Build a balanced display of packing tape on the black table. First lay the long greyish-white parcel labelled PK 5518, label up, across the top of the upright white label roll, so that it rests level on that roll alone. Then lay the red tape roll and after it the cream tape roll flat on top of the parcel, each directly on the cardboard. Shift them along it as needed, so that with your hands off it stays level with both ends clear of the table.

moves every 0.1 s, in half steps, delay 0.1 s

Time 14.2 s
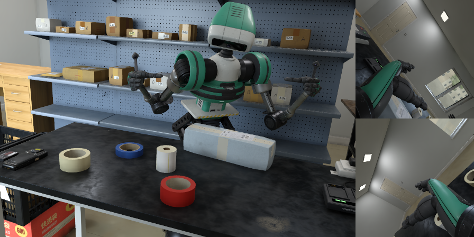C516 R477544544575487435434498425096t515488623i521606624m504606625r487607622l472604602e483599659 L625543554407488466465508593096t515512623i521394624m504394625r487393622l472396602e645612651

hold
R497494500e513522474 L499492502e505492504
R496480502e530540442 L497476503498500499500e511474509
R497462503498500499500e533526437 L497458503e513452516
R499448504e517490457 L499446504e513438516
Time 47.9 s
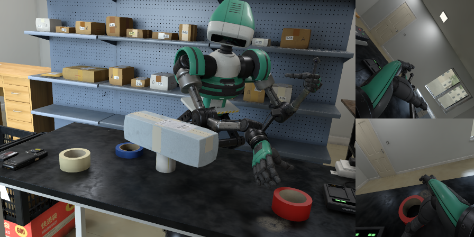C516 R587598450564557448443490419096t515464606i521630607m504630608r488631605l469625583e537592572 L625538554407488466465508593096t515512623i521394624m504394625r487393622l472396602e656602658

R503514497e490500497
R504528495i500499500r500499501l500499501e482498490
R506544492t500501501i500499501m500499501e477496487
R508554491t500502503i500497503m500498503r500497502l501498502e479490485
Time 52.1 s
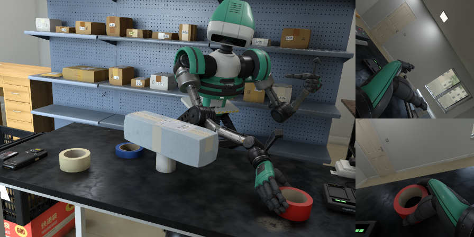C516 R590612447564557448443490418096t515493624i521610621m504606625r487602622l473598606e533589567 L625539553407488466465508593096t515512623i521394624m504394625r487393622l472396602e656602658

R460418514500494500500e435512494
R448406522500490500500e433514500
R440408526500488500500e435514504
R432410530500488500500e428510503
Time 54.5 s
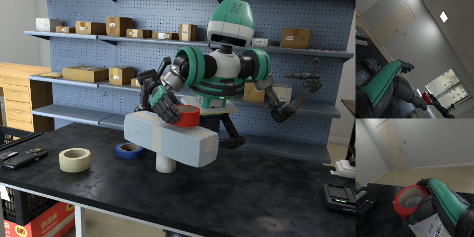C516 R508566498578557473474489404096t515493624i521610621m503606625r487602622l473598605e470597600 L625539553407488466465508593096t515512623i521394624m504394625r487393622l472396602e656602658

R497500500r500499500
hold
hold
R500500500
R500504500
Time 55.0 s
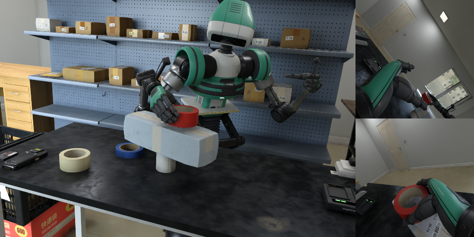C516 R507566498578557473474489404096t515493624i521610621m503606625r487602622l473599605e470597600 L625539553407488466465508593096t515512623i521394624m504394625r487393622l472396602e656602658

R500506500
R499508502
R500508503
R500508503
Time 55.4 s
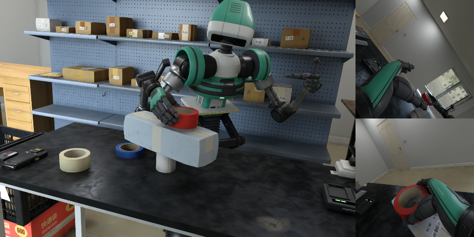C516 R507568498578557473474489404096t515493624i521610621m503606625r487602622l473599605e471598601 L625539553407488466465508593096t515512623i521394624m504394625r487393622l472396602e656602658

R500508500
R500506500
R500506500t499521503m502484501r500497501l499502499
R500504500
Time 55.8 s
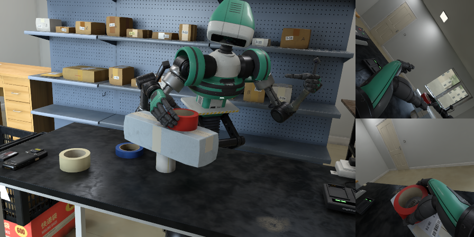C516 R508570498577557473474489404096t515493624i521610621m503606625r487602622l473599605e471598601 L625539553407488466465508593096t515512623i521394624m504394625r487393622l472396602e656602658

R500504500
R499504502i500491503r500499500
R499506502
R500498500
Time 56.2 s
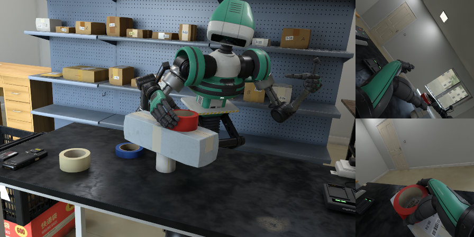C516 R507570499578557472474489404096t515493624i522610621m505606625r487602622l473600605e472599602 L625539554407488466465508593096t515512623i521394624m504394625r487393622l472396602e656602658

hold
hold
hold
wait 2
R500500500t499516503i498493502m501487501r501498500
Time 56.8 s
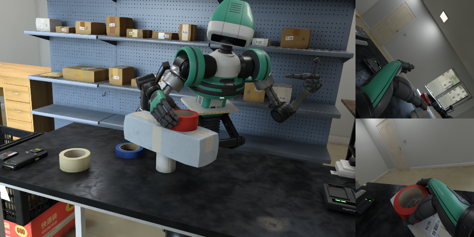C516 R507570498578557473474489404096t514492624i521610621m504606625r487601622l473600605e472598602 L625539553407488466465508593096t515512623i521394624m504394625r487393622l472396602e656602658

Rt500506501i499497501m500495501r500499500l500501500
Rt501500500i500501500m500501500r500501500
Rt501500500i500502499r500502500
Rt500499500i500502499m500502499r500503500l500502499
Rt500499500i500502499m500502499r500503500l500502499
Rt500496499i500505497m500505497r500506498l500504498
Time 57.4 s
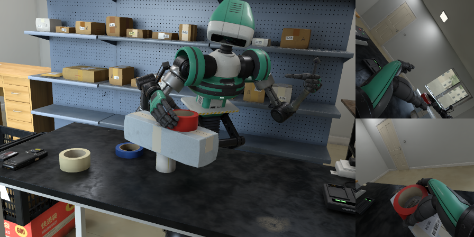C516 R507570498578557473474489404096t515489623i522613620m504609624r487605622l472602604e472598602 L625539553407488466465508593096t515512623i521394624m504394625r487393622l472396602e656602658

Rt500485493i500511492m500510494r500509495l500511492
Rt502481489i500513490m500511492r501513492l499515488
Rt500488492i500509493m500508494r501509494
Rt502495496i500503498r500508495
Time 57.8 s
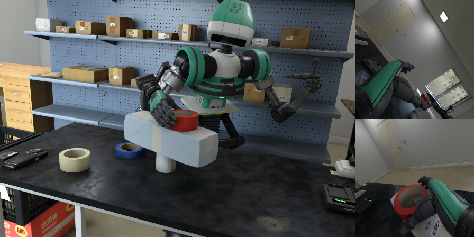C516 R507570498578557473474489404096t516472615i522626610m504620617r488617615l473614595e472598602 L625539553407488466465508593096t515512623i521394624m504394625r487393622l472396602e656602658

Rt498500499i500498502l499504497
Rt499501500i499496503l499503497
Rt499501500i500496503
Ri500497503
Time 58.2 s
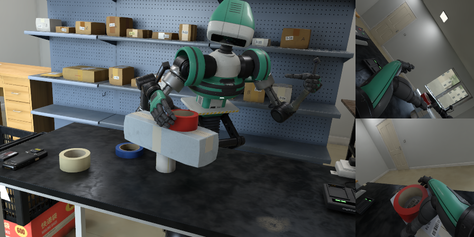C516 R507570498578557473474489404096t515473614i521623613m504621616r487621612l472617592e472598602 L625539553407488466465508593096t515512623i521394624m504394625r487393622l472396602e656602658

hold
hold
Ri500499500
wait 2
R487492503500502500500t500495496i500505496m500505496r500505496l499504496
R472486503500506500500t500491493i500509492m500509492r500508493l498507492
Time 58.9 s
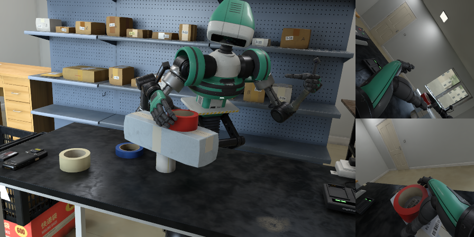C516 R507570498577557473474489404096t515473614i521621615m504621616r487622612l471618591e471598602 L625539553407488466465508593096t515512623i521394624m504394625r487393622l472396602e656602658

R441482503502510501500r500508493
R415482503500514503500t500496496
R395484502500516503500
R388490499500518503500
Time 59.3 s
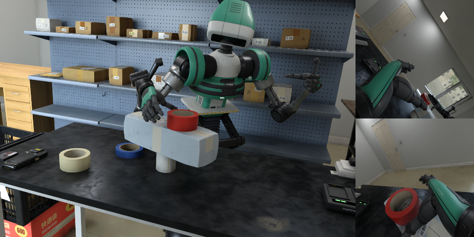C516 R494567499574558467467489406096t515464607i521629607m504630608r487630605l469625584e469597603 L625539553407488466465508593096t515512623i521394624m504394625r487393622l472396602e656602658

R386498498502518501500
R387504496502516501500
R388512499502514504500
R388516499502514504500
